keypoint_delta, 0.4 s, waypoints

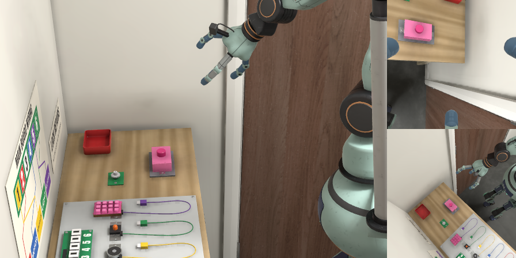R 48 741 1541, -59 75 30, 33 -11 94, 123, tips 0 -69 147, 60 35 147, -60 35 147. Base. Camera 1050, 0 52 86, 100 1 0

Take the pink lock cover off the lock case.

R480525505544518506462496459t500511500i484491500m516491500 B500500500
